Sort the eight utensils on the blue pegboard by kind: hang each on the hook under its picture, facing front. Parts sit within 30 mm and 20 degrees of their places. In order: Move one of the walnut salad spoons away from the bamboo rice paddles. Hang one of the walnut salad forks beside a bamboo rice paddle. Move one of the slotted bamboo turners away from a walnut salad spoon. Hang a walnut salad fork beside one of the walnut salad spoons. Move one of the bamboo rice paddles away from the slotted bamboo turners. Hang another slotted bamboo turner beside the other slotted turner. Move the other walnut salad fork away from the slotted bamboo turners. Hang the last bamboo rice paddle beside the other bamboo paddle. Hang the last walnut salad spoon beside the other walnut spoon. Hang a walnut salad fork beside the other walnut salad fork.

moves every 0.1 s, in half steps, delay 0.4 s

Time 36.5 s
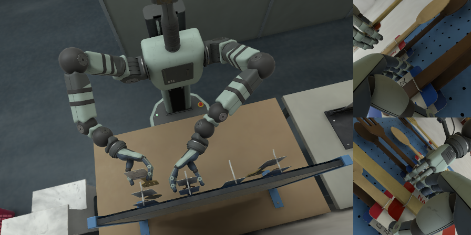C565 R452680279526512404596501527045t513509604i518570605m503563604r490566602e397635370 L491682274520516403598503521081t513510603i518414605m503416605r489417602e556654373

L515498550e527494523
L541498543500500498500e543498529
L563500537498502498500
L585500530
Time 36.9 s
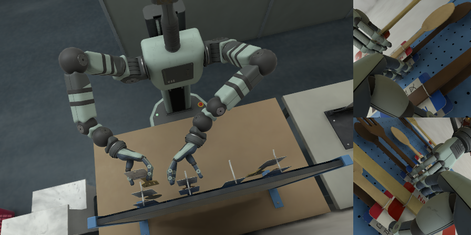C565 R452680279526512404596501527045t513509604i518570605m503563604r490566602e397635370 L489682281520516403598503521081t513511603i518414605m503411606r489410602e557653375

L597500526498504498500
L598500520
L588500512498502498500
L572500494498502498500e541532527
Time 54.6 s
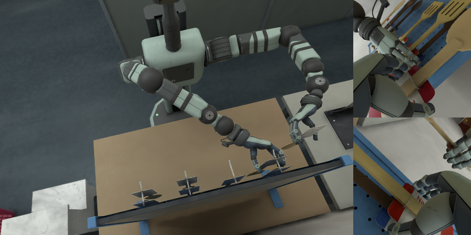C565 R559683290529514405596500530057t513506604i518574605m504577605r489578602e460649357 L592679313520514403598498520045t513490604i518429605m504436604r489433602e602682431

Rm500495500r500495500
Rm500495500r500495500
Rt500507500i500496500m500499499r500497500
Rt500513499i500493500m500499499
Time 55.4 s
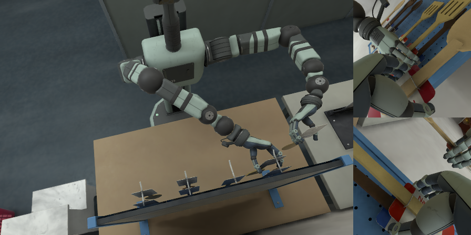C565 R559683290529514405596500530051t513507604i518574605m504567605r489568602e460649357 L592679313520514403598498520045t513490604i518429605m504436604r489434601e602682431

Rm500497500
hold
hold
R496496510
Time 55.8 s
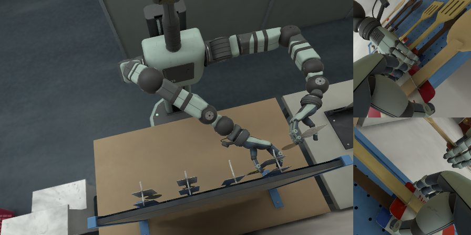C565 R559683290529514405596500530045t513511604i518572605m504565605r489567602e460649357 L592679313520514403598498520045t513490604i518429605m504436604r489434601e602682431

R496496518
R491492524
R489488528
R489484532
R489482534
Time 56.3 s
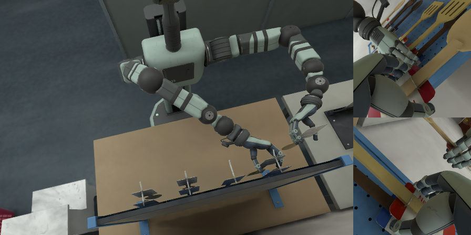C565 R559683290529514405596500530045t513511604i517572605m504565605r489567602e460649358 L592679313520514403598498520045t513490604i518429605m504436604r489434601e602682431

R483484534
R475488531e480480508
R458494521e466480501
R436498505500500502500e452478497
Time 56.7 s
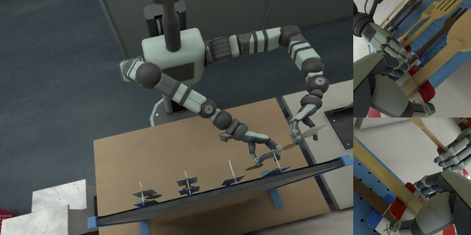C565 R557681296530514405595500530045t513511604i517572605m504565605r489567602e458645360 L592679313520514403598498520045t513490604i518429605m504436604r489434601e602682431

R416500490e438478495
R402502482e426480490
R398504480500498502500
R404504478
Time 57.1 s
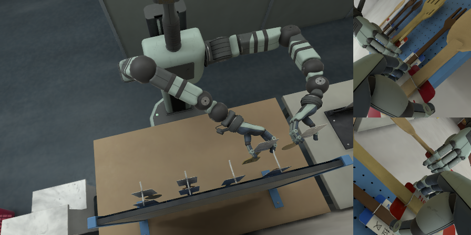C565 R553679302529514405596500530045t513511604i517572605m504565605r489567602e453640363 L593679313520514403598498520045t513490604i518429605m504436604r489434601e602682431

R423502474502500502500t499515498i500489499r501497500
R445502471502500502500
R471500473
R488500480
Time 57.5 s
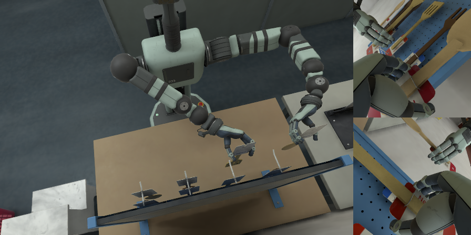C565 R534680298530514406595501530045t513511604i517572605m504565605r489567602e438636362 L592679313520514403598498520045t513490604i518429605m504436604r489434601e602682431

R498498490
R498498498
hold
hold
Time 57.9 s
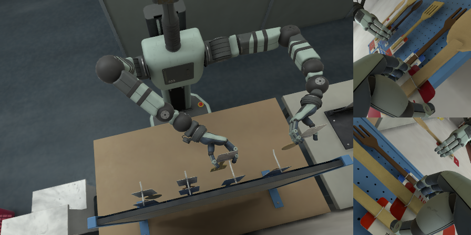C565 R522680293530515406595502531044t512511604i517571605m504565605r490567602e429636360 L592679313520514403598498520045t513490604i518429605m504436604r489434601e602682431

R498498496
R500498492
R502500490
R500500490
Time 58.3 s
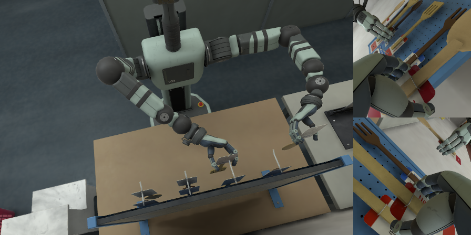C565 R522680291530515406595502531044t512511604i518571605m504565605r490567602e429636359 L592679313520514403598498520045t513490604i518429605m504436604r489434601e602682431

R500500490
R500500492t501515499i500491500m500497499r500497500
R500502494
R498502494
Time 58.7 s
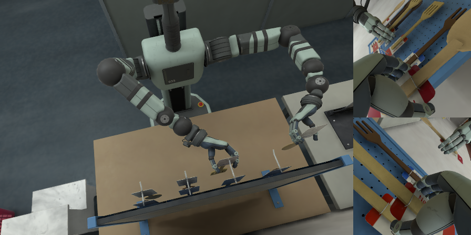C565 R523681289530515406595502531044t512511604i518571605m504565605r490567602e430637358 L592679313520514403598498520045t513490604i518429605m504436604r489434601e602682431

hold
hold
hold
R500500498
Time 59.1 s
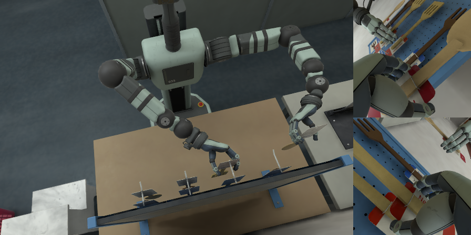C565 R523681287530515406595502531044t513511604i518571605m504564604r490567602e431638357 L592679313520514403598498520045t513490604i518429605m504436604r489434601e602682431

R500504494
R502506488
R502506484502500500500t500512499i500493500m500498500r500498500
R502504486t500504500i500498500m500499500r500499500
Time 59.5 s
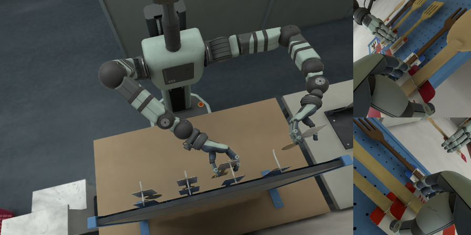C565 R523681287530515406595502531044t513511604i518571605m504564604r490567602e431638357 L592679313520514403598498520045t513490604i518429605m504436604r489434601e602682431

R500500490502502500500t500499500i500501500m500501500r500501500
R498498496
R498498500m500501500r500501500
Rt499500500i500501500m500501500r500501500
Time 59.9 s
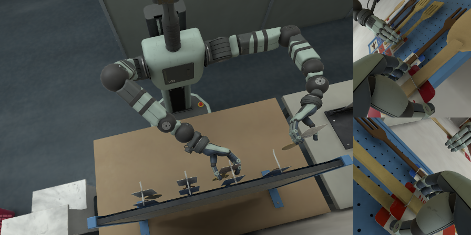C565 R524683284530516406595502531045t513511604i518571605m504565604r490567602e432640355 L592679313520514403598498520045t513490604i518429605m504436604r489434601e602682431

Rt500498500i500503500m500503500r500503500
Rt500494500i500506500m500509500r500508500
Rt500489500i500510500m500512500r500511500
Rt500489500i500509500m500513500r500511500
Rt500489500i500507500m500512501r500511500
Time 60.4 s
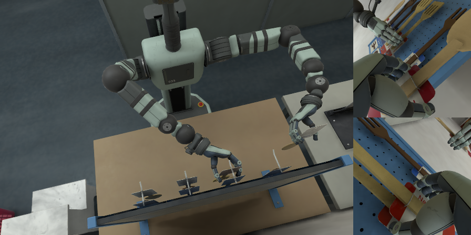C565 R525683282529516406595502530049t513508604i518573605m504566605r490569602e433640354 L592679313520514403598498520045t513490604i518429605m504436604r489434601e602682432

R496500510t500491499i500505499m500511500r500510500e494504496
R494500520r500507500
R489498534m500504500
R487496546
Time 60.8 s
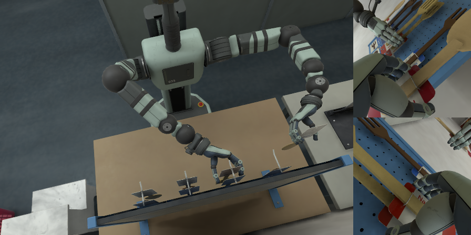C565 R525683282529516406595502530070t513498604i518584605m504578605r489580602e433640354 L592679313520514403598498520045t513490604i518429605m504436604r489434601e602682432

R495498552
R509498550500500498500
R533500545
R557498537498500498500
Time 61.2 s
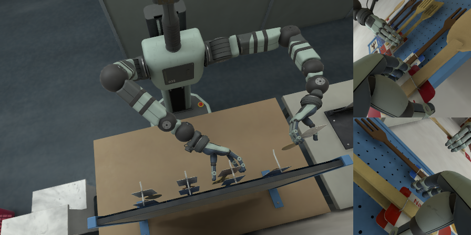C565 R524683286529516406595502530081t513490603i518586605m504589605r489590602e431639355 L592679312520515403598498520045t513490604i518429605m504436604r489434601e602682431

R579498530
R591498524498500498500e578520502
R592498520498500498500e578526500
R584498512498502498500e574530500
